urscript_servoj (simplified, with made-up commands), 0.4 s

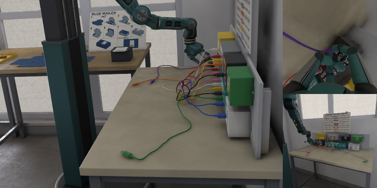R joints -35 31 50 -1 -80 25, 554 281 42, 65 12 -75, 74 14 66, 21, tips 0 30 105, 12 7 149, -12 7 149. Torso joints 775. Base. Camera 868 -1564 554, -34 88 -33, 94 33 -7
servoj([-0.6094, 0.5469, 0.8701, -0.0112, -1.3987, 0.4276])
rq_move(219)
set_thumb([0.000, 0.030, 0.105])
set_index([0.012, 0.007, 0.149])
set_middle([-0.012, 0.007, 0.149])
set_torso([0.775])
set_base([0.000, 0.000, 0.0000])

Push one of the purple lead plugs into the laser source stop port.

servoj([-0.5972, 0.6170, 0.7343, -0.0101, -1.3329, 0.4156])
rq_move(245)
set_thumb([0.000, 0.029, 0.105])
set_index([-0.006, -0.003, 0.138])
set_middle([0.006, -0.003, 0.138])
set_base([0.000, 0.000, -0.0004])
